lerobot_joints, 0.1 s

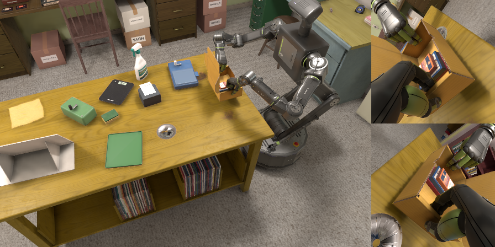R joints 43 38 -23 108 79 -92 -51, 470 -175 870, 27 1 -96, 0 100 1, 4, tips 15 37 124, 23 56 125, 6 56 125, -10 43 56, -22 41 51. L joints 68 37 -62 105 83 -68 -35, 476 50 873, 26 -1 -96, 2 100 0, 4, tips 15 -37 124, 23 -56 126, 6 -56 126, -10 -43 56, -22 -42 51. Torso joints 313. Base. Camera 1122 1221 2125, -18 -62 -76, -95 31 -3
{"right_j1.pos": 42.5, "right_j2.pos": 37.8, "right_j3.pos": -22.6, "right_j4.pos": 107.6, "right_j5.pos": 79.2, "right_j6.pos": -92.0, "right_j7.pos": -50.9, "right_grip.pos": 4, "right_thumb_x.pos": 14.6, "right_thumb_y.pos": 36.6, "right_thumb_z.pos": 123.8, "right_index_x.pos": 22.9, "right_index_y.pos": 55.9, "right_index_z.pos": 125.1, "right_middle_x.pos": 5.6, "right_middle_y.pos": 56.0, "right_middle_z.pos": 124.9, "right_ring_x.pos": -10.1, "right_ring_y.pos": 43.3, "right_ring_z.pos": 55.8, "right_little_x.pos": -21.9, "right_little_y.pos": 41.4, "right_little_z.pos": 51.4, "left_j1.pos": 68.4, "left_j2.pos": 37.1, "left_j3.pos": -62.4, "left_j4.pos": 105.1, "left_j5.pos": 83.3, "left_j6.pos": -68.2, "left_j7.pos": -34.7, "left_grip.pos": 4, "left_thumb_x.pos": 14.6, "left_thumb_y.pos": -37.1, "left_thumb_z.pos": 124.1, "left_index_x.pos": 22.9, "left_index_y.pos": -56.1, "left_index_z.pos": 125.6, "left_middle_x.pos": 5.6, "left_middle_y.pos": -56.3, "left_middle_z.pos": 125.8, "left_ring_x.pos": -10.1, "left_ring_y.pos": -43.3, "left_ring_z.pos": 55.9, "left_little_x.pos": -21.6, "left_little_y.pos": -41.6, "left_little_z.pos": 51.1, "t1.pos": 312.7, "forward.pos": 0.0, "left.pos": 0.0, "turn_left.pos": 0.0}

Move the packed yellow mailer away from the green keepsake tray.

{"right_j1.pos": 42.5, "right_j2.pos": 37.9, "right_j3.pos": -22.6, "right_j4.pos": 107.7, "right_j5.pos": 79.2, "right_j6.pos": -92.0, "right_j7.pos": -50.9, "right_grip.pos": 0, "right_thumb_x.pos": 16.1, "right_thumb_y.pos": 55.9, "right_thumb_z.pos": 115.8, "right_index_x.pos": 20.9, "right_index_y.pos": 44.2, "right_index_z.pos": 120.2, "right_middle_x.pos": 5.2, "right_middle_y.pos": 46.0, "right_middle_z.pos": 119.9, "right_ring_x.pos": -10.3, "right_ring_y.pos": 43.2, "right_ring_z.pos": 55.4, "right_little_x.pos": -21.2, "right_little_y.pos": 40.6, "right_little_z.pos": 52.3, "left_j1.pos": 68.4, "left_j2.pos": 37.1, "left_j3.pos": -62.3, "left_j4.pos": 105.2, "left_j5.pos": 83.3, "left_j6.pos": -68.3, "left_j7.pos": -34.6, "left_grip.pos": 0, "left_thumb_x.pos": 16.9, "left_thumb_y.pos": -59.1, "left_thumb_z.pos": 115.1, "left_index_x.pos": 20.9, "left_index_y.pos": -44.1, "left_index_z.pos": 120.7, "left_middle_x.pos": 5.2, "left_middle_y.pos": -44.9, "left_middle_z.pos": 120.3, "left_ring_x.pos": -10.2, "left_ring_y.pos": -43.6, "left_ring_z.pos": 55.6, "left_little_x.pos": -20.9, "left_little_y.pos": -40.7, "left_little_z.pos": 51.2, "t1.pos": 312.7, "forward.pos": -0.1, "left.pos": 0.0, "turn_left.pos": 0.0}
